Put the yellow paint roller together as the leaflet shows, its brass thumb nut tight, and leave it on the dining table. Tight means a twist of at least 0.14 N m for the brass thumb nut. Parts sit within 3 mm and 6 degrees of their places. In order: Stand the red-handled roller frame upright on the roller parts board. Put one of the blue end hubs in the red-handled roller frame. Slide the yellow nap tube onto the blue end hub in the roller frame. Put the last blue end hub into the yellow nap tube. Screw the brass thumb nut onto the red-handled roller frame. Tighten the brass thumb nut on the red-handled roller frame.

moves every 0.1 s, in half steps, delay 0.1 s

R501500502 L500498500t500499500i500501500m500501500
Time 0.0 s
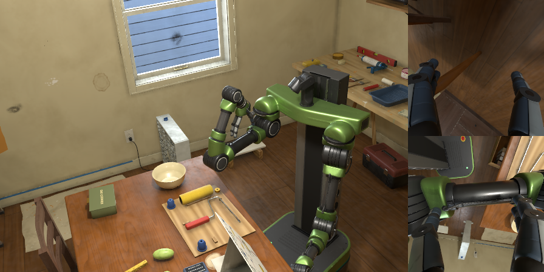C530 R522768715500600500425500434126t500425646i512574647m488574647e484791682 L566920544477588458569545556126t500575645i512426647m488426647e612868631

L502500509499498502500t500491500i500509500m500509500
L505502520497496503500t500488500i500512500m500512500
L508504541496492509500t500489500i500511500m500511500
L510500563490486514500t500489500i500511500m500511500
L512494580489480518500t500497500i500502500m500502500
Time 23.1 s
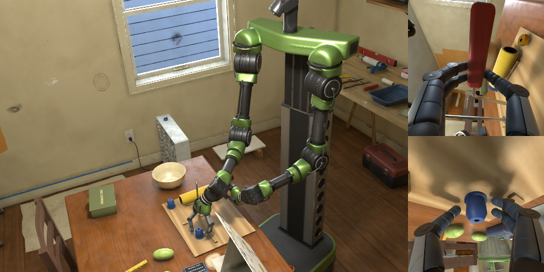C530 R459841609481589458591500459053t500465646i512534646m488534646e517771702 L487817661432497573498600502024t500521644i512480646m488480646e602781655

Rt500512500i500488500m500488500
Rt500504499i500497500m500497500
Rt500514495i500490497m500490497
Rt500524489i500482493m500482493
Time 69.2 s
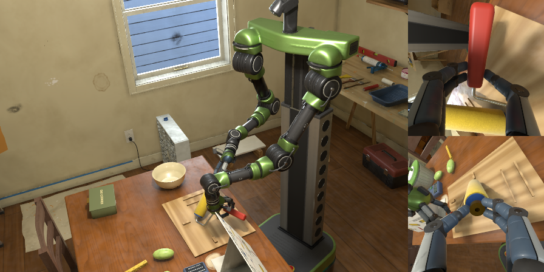C530 R484808667449567446478550584023t500480645i512519646m488521646e564768777 L495826625548574548451567444024t500520644i512480646m488480646e557765639

Rt500492500i500509500m500508500
Ri500507500
Rm500503500
Rt500499501i500501501
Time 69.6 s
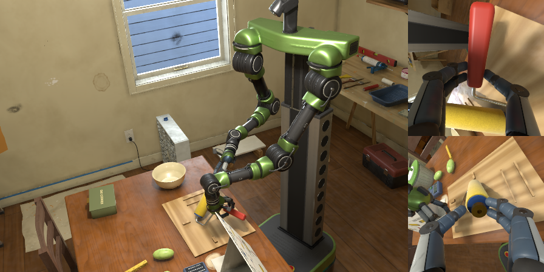C530 R484808667449567446478550584038t500472645i512527646m488528646e564768777 L495826625548574547451567444024t500520644i512479646m488479646e557765639

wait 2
R502498501504490507500
R502500501514472524500
R501498502530448543500
R504500501547428560500
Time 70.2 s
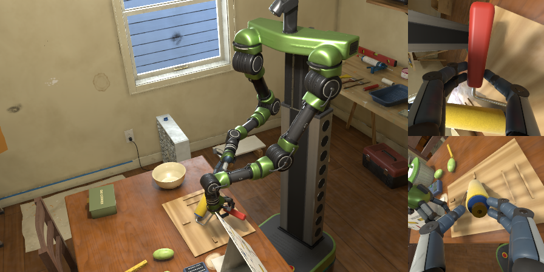C530 R484809667448565444462541583039t500472646i512527647m488528646e565768774 L495826625548574547451567444024t500520644i512479646m488479646e557765639

R504500501561418569500
R503502503569412576500
R501502504573412579500
R501500504573410579500
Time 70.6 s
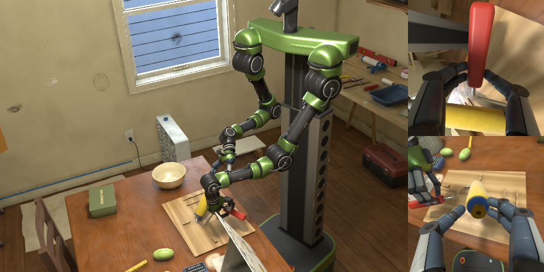C530 R484809667448563442420487558039t500472646i512527647m488528646e563772767 L495826624548574547451567444024t500520644i512479646m488479646e557765639

R501500504573412577500
R501500502573412577500
R501500502573412577500
R499498502573412579500
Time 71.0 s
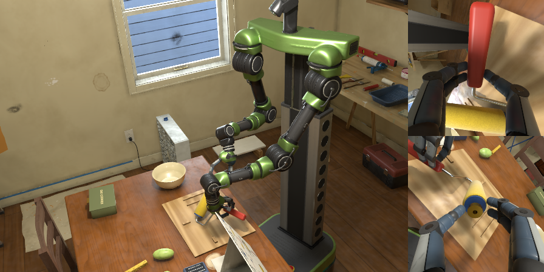C530 R484809667449564442422437499039t500472646i512527647m488528646e553775765 L495826625548574547451567444024t500520644i512479646m488479646e557765639

R499498502573412579500
R499498502573412579500
R501498502573412579500
R501498502573412579500
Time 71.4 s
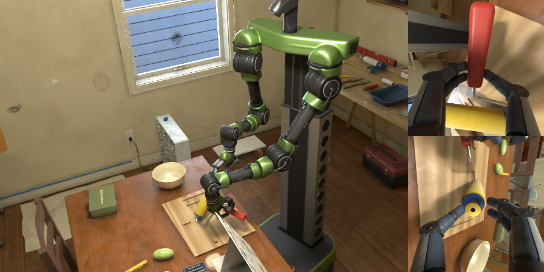C530 R484809667450564442473425440039t500472646i512527647m488528646e545777765 L495826624548574547451567444024t500520644i512479646m488479646e557765639

R500498500572412581500
R500496500570412580500
R500498500570412580500
R502496501572412581500
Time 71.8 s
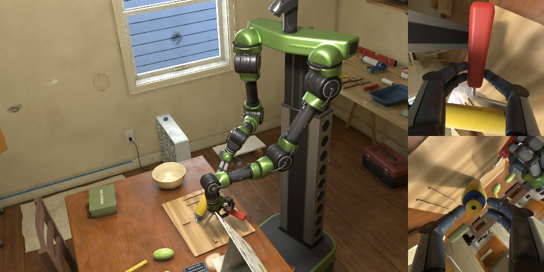C530 R483809667450565442531451418039t500472646i512527647m488528646e540776768 L495826624548574547451567444024t500520644i512479646m488479646e557765639

R501498502572412581500
R502496501570412580500
R502498501570412580500
R502496501570410580500
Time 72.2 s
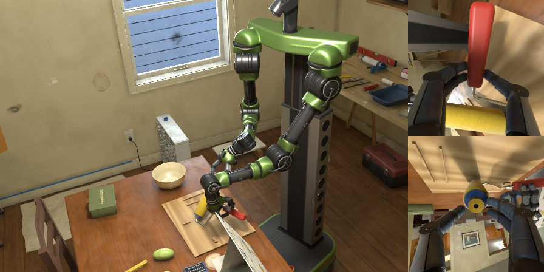C530 R483809667450565443579509440039t500472646i512527647m488528646e537774775 L495826625548574547451567444024t500520644i512479646m488479646e557765639

R502498501570410580500
R502498501570410580500
R504500501565416575500t500502499i500499499
R504500501555428566500t500509497i500493498m500494499
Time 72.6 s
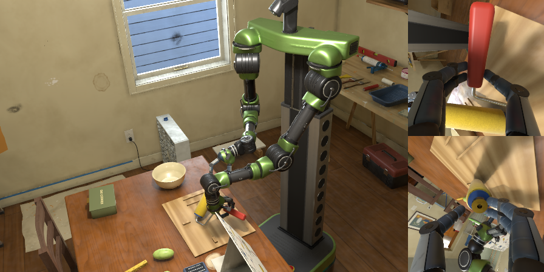C530 R483808667449565444580561498039t500472646i512527647m488528646e541770783 L495826625548574547451567444024t500520644i512479646m488479646e557765639

R506500502539446547500t500519494i500486496m500487497
R504500501522468526500t500526489i500479493m500479493
R504500501510486511500t500520492m500483495
Rt500489504i500504502m500505502
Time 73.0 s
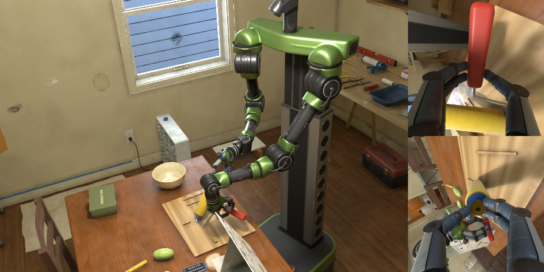C530 R483808667449565443557575534018t500485642i512520645m488520644e547768785 L495826625548574548451567444024t500520644i512480646m488479646e557765639

Rt500486505i500506503m500506503
Rt500485505i500506503m500506503
Rt500494501m500503501 Lt500474488m500525488
Rt500501500i500501500m500500499
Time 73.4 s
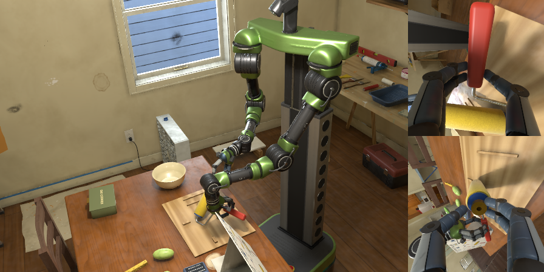C530 R483808667449565443556575535036t500472646i512526648m488525647e547768786 L495826625548574547451567444024t500520644i512480646m488480646e557765639

Rt500504499i500499499m500499499
R501500502499498502500
R503504505499496504500t500504499i500495499m500497500
R505504505499498504500t500511500i500489500m500489500
R505502503498500501500t500507498i500495499m500495499
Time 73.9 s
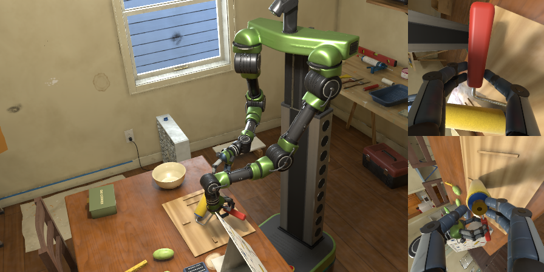C530 R483809667449564442555576535030t500476645i512523647m488523646e548767786 L495826625548574547451567444024t500520644i512480646m488480646e557765639

R504500501t500516494i500488496m500488496
R502500501497504497500t500524487i500483492m500482492
R502498501485516486500t500526486i500480491m500479491
R502498501473534470500t500526487i500478491m500477491
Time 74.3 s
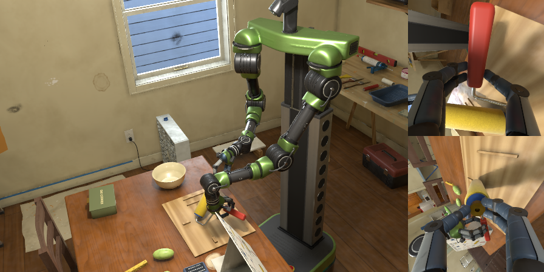C530 R483809667449563442557576532017t500484643i512517645m488519646e546768786 L495826625548574547451567444024t500520644i512480646m488479646e557765639

R502498501455556451500m500477490
R501498502442572436500
R501500502435582425500m500477490
R503502503431586422500
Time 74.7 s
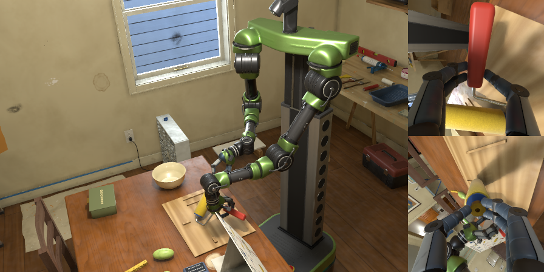C530 R483809668449563441580560494017t500484643i512517645m488518646e539771782 L495826625548574547451567445024t500520644i512480646m488479646e557765639

R504500501430588420500
R506500502430590420500
R504500501430590420500
R504500501430590420500
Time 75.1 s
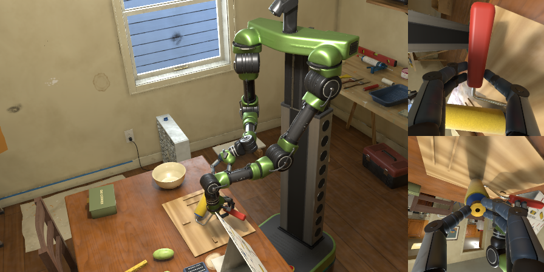C530 R483809668449562441578506438017t500484643i512517645m488518646e538774774 L495826625548574548451567445024t500520644i512480646m488479646e557765639

R504500501430588420500
R504498501430588418500
R502498501430588418500
R502498501430588418500
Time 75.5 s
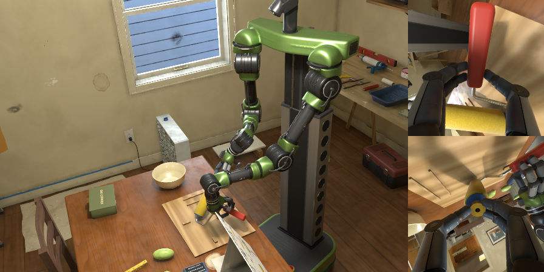C530 R484810668448563442528448419017t500484643i512517645m488518646e541776768 L495826625548574548451567445024t500520644i512480646m488479646e557765639

R502498501430588420500
R502498501430588420500
R502498501428588419500
R502498501428588419500
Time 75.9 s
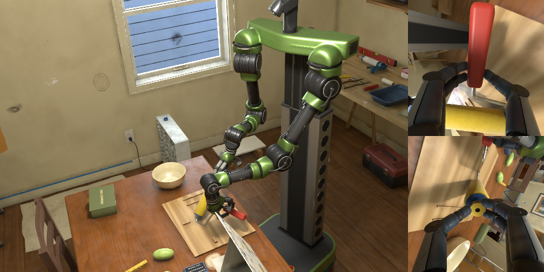C530 R484810667448563443454423456017t500484643i512517645m488518646e547776765 L495826625548574548451567445024t500520644i512480646m488479646e557765639

R502498501428588419500
R502496501428588419500
R502498501428588419500
R499496502425588421500
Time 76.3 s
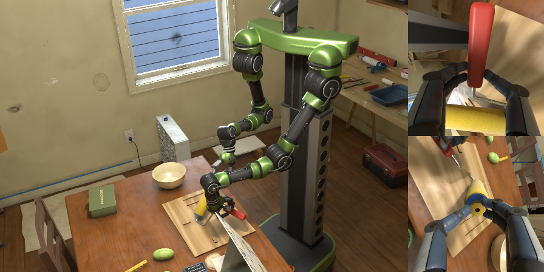C530 R484810667449564443418444510017t500483643i512517645m488518645e556774766 L495826625548574548451567445024t500520644i512480646m488479646e557765639

R499496502425588421500
R499496502425590421500
R499498504428590419500
R499500504427588421500
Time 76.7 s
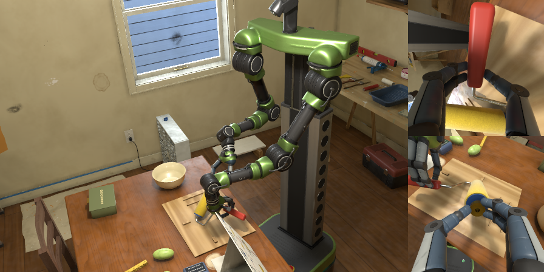C530 R484809667449564442429506570017t500483643i512517645m488518645e565771768 L495826625548574548451567445024t500520644i512480646m488479646e557765639

R498500506436580430500
R498500506445566442500t500520491i500482493m500481493
R500502506464546462500t500508497i500493498m500493498
R500502506480526480500t500499500i500501500m500501500
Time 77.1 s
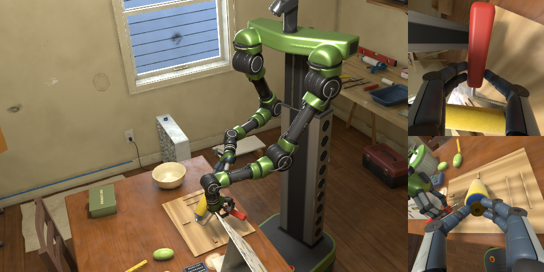C530 R484809667450563441467548581017t500483644i512517645m488518645e566768775 L495826625548574548451567445024t500520644i512480646m488479646e557765639

Rt500498500i500502500m500502500 Lt500475489m500526488
Rt500498500i500503500m500503500
Rt500497500i500504500m500504500
R502500501500500500500t500493500i500508500m500507500
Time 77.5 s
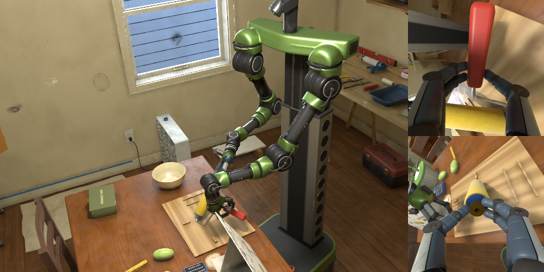C530 R484809667449563442476554580023t500480644i512519646m488521646e566767776 L495826625548574547451567445024t500520644i512480646m488480646e557765639

Rt500492501i500507501
Rt500494501m500504501
Ri500503501
R502498501506494508500
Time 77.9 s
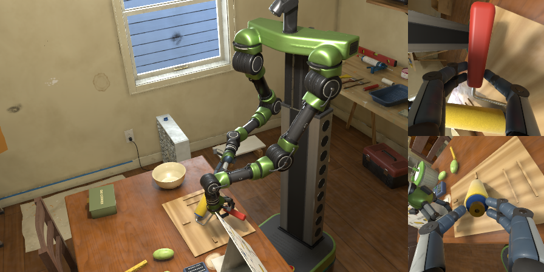C530 R484809667449563442476554580037t500472645i512526646m488527646e566767776 L495826625548574547451567444024t500520644i512480646m488479646e557765639

R504498501521478524500
R506498500537458542500
R506500500553438559500
R504502501564424570500
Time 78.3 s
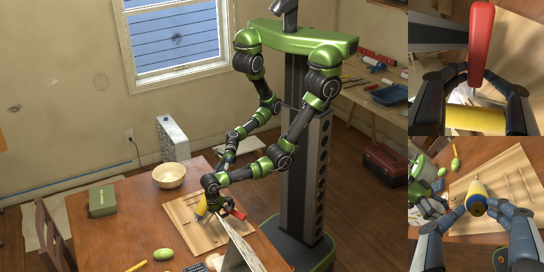C530 R484809667447562442451533581038t500472645i512527647m488527647e567768773 L495826625548574547451567444024t500520644i512480646m488480646e557765639

R501504502571416576500
R501502504575414577500
R501502504575414577500
R501500504575414577500
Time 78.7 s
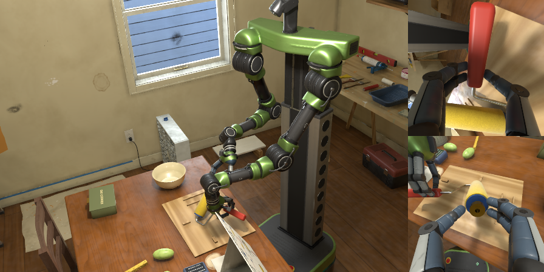C530 R485810667447562442418481554038t500472645i512527647m488527647e562772768 L495826624548574547451567445024t500520644i512480646m488479646e557765639

R501500504575414577500
R501500502575414577500
R501498502575414579500
R499498502575414579500
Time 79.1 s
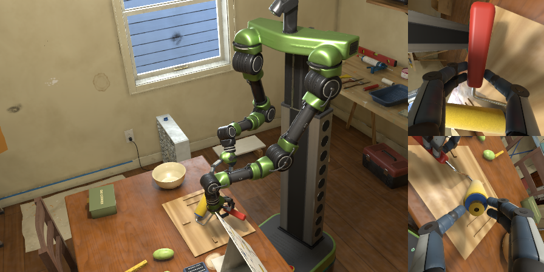C530 R485810668448563442426433494038t500472645i512527647m488527647e552775767 L495826625548574547451567444024t500520644i512480646m488479646e557765639

R499498502575414579500
R499498502575414579500
R500498500575414579500
R500498500575414579500
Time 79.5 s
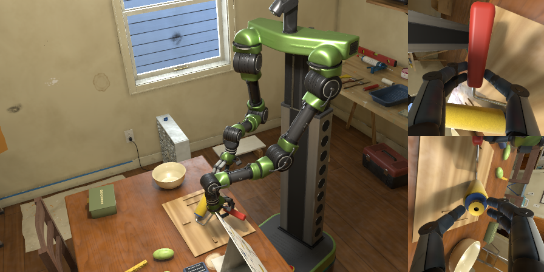C530 R484810668448563442479425437038t500472645i512527647m488527647e544776767 L495826625548574547451567444024t500520644i512480646m488479646e557765639

R502498501574414581500
R501498502574412581500
R501496502574412581500
R499496502572414581500
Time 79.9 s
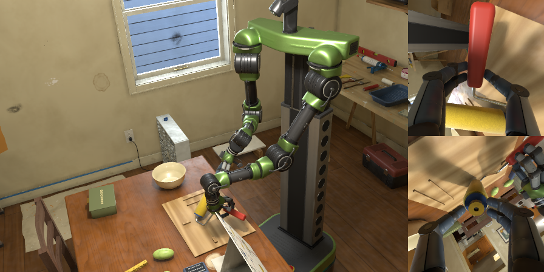C530 R484810668448563442545463419038t500472645i512527647m488527647e539776770 L495826625548574547451567445024t500520644i512480646m488479646e557765639

R500496500572414581500
R502498501572414581500
R502498499572412581500
R502498501572412581500
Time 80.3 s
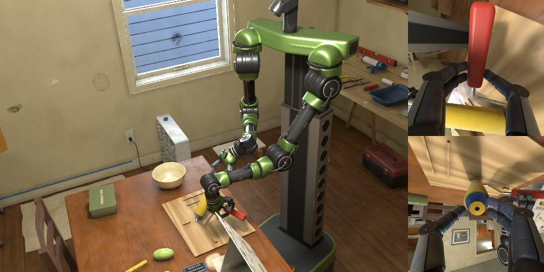C530 R484809667448564443585530457038t500472645i512527647m488527647e537773777 L495826625548574547451567444024t500520644i512480646m488479646e557765639

R504498501572412581500
R504498501567418575500t500501500i500498499m500498499
R504500501560428565500t500511498i500491498m500491498
R504500501545444549500t500501500i500498500m500498500
